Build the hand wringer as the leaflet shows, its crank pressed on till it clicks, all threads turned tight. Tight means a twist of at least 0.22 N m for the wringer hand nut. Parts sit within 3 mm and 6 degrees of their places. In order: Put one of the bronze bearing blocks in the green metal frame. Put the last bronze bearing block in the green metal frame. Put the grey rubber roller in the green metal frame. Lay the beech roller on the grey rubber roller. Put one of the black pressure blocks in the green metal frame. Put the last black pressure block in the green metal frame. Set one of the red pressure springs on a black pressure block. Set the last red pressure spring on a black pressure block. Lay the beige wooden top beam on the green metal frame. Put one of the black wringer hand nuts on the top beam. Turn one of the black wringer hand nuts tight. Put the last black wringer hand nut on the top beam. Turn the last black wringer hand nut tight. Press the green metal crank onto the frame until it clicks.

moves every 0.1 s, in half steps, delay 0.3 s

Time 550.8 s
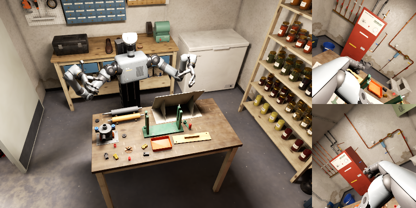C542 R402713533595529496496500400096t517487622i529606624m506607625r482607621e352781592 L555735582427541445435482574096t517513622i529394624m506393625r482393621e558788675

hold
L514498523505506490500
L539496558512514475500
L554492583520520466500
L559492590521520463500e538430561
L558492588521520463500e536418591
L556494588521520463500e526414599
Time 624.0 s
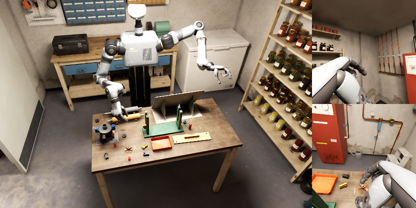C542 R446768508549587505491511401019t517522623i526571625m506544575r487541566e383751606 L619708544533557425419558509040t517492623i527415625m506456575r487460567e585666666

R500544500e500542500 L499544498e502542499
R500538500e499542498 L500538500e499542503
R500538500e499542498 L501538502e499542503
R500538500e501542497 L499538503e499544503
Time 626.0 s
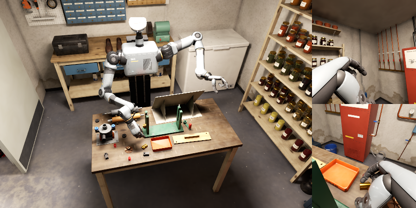C542 R476802497540589522533509406022t517520623i526573625m506544575r487541566e395769581 L619729544532557425419558509040t517492623i527415625m506456575r487460567e585687666

R497500499
hold
hold
hold
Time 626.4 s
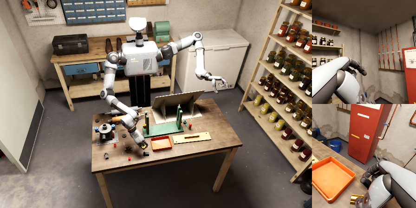C542 R478808484532592521543506410022t517520623i526573625m506544575r487541566e402763570 L619729544532557425419558509040t517492623i527415625m506456575r487460567e585687666

hold
hold
R501500502
hold
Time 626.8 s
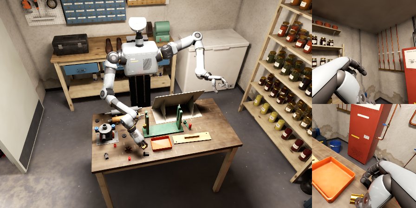C542 R478807484532592521543505410022t517520623i526573625m506544575r487541566e401763570 L619729544532557425419558509040t517492623i527415625m506456575r487460567e585687666

R500502500
hold
hold
R499520509
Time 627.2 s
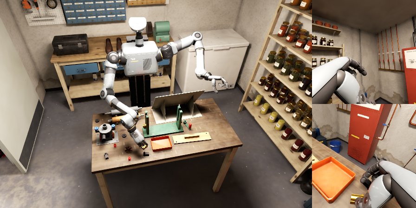C542 R478807485532592521543505410022t517520623i526573625m506544575r487541566e402763570 L619729544532557425419558509040t517492623i527415625m506456575r487460567e585687666

R500540517500498500500
R500546519
R504538511
R507534508
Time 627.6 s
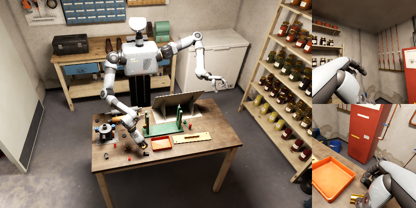C542 R478809485532593521543505410022t517520623i526573625m506544575r487541566e402763571 L619729544532557425419558509040t517492623i527415625m506456575r487460567e585687666

R506530506
R503518503
hold
hold
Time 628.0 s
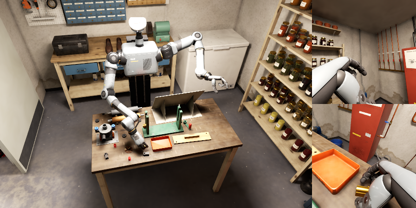C542 R479818488532592521544505410022t517520623i526573625m506544575r487541566e403765573 L619729544532557425419558509040t517492623i527415625m506456575r487460567e585687666

hold
hold
R500498500
hold
R498498501
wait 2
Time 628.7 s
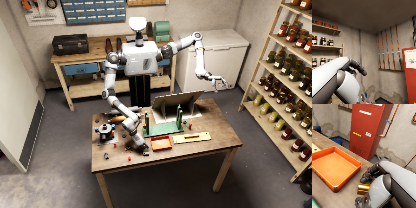C542 R479820488532592521544505410022t517520623i526573625m506544575r487541566e403766574 L619729544532557425419558509040t517492623i527415625m506456575r487460567e585687666

hold
Rt500505500i499494500
hold
Rt500505500i499494500
Rt500504500i499494500
Rt500504500i499494500
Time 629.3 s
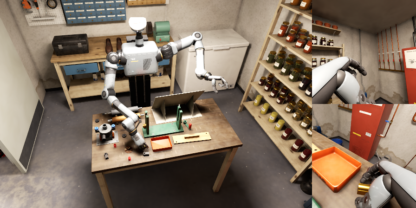C542 R479820488532592521544505410019t517522623i526570625m506544575r487541566e403766574 L619729544532557425419558509040t517492623i527415625m506456575r487460567e585687666

Ri499493499
Rt500504500i500500499
Rt500504500
Rt500504499i499495499
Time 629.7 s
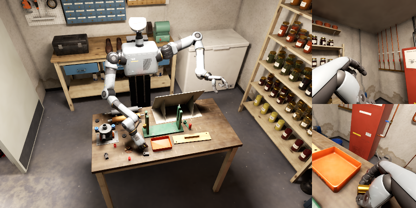C542 R479820488532592521544505410010t517527623i525564625m506544575r487541566e403766574 L619729544532557425419558509040t517492623i527415625m506456575r487460567e585687666

Rt501513496i498483495m500500498r500500498
Rt503522491i498474489m500500497r500500497
Rt504526490i498474488
Rt505527490i498474488m500500497r500500497
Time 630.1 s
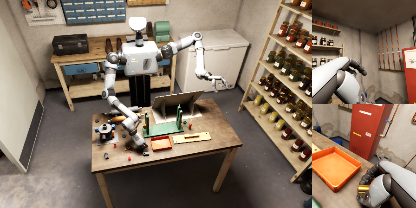C542 R479820488532592521544505410007t517530623i525562625m506544575r487541566e403766574 L619729544532557425419558509040t517492623i527415625m506456575r487460567e585687666

Rm500500497r500500497
R500490500m500500497
R500476500m500500497r500500497
R500458500
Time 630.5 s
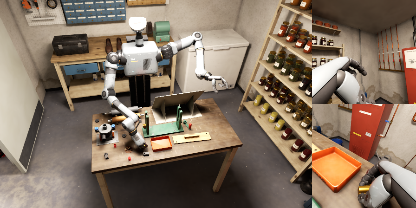C542 R479820488532592521544505410004t514531623i525559624m506544571r487541563e403766574 L619729544532557425419558509040t517492623i527415625m506456575r487460567e585687666

R499438503t508526490m500500497r500501497
R499442503
R500468500m500500497r500501498
hold
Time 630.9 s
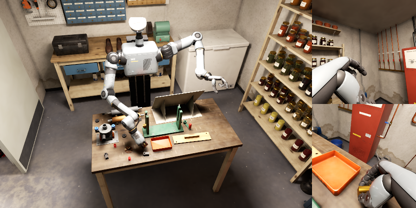C542 R479814488532592521544505410004t513531623i525559624m506544568r487541559e402765574 L619729544532557425419558509040t517492623i527415625m506456575r487460567e585687666

hold
hold
hold
R485508463497498503500t509526490i498474487m500501499r500501499
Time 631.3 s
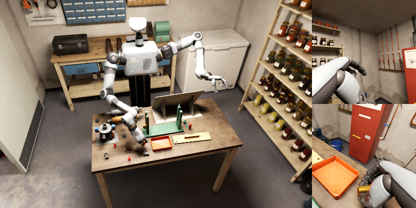C542 R479808488532593521544505410004t514531623i525559625m506544565r487542557e401765573 L619729544532557425419558509040t517492623i527415625m506456575r487460567e585687666

R470516426494498506500
R454516417494504506500
R448518431495508504500
R463526462
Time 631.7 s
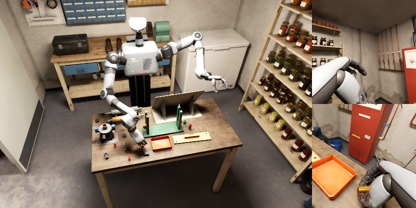C542 R477809483530593520544505411004t514531623i525559625m506545564r486543556e401763571 L619729545532557425419558509040t517492623i527415625m506456575r487460567e585687666

R483534489496502501500
R498524501
hold
R502500499
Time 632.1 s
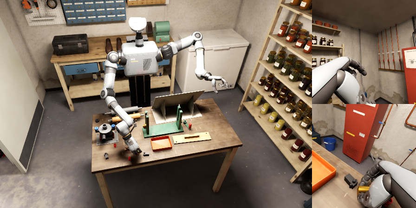C542 R469815471528594517541504409005t515531623i525559625m506545563r486543556e404758564 L619729544532557425419558509040t517492623i527415625m506456575r487460567e585687666

hold
hold
R500504500500502500500
R501510502501504502500
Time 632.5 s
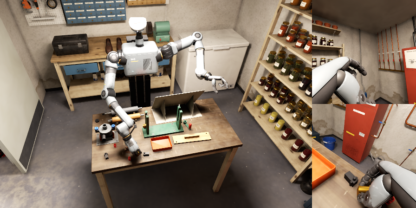C542 R469817471528595516541503409005t515531623i525559625m506545563r486543556e405759565 L619729544532557425419558509040t517492623i527415625m506456575r487460567e585687666

R501514502501504502500
R500514500501504502500
hold
R500502500
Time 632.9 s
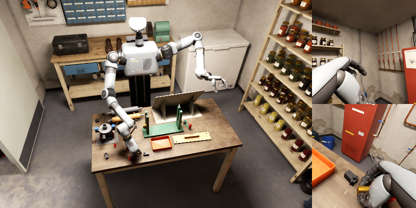C542 R469819471528595515539503408005t515531623i525559625m506545563r486543556e406759565 L619729544532557425419558509040t517492623i527415625m506456575r487460567e585687666

hold
hold
Rt506520493i498480491
Rt502507498i499493497
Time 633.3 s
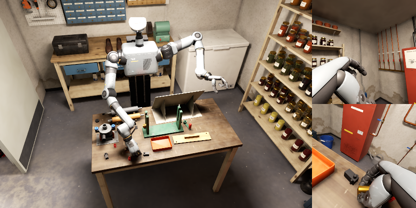C542 R469820471527595515538504408005t515531623i525559625m506545563r486543556e407759565 L619729544532557425419558509040t517492623i527415625m506456575r487460567e585687666

Rt500499500i500501500
Rt500499500i500501500
Rt500498500i500501500
Rt500498500i500502500
Rt501495500i501506500m500500502r500499502
Rt501490500i501512500m500499505r500499505
Rt501492500i501510500m500500506r500499505
Rm500500506r500499505
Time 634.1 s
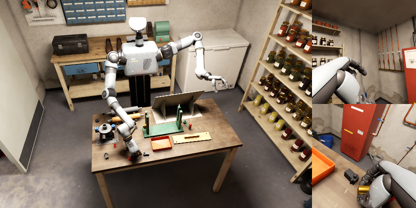C542 R469820471527595515538504408009t515528623i525562625m506545563r486543556e407759565 L619729544532557425419558509040t517492623i527415625m506456575r487460567e585687666

Ri500501500m500500506r500499505
Rr500499505
R497496499m500499503
R492474496
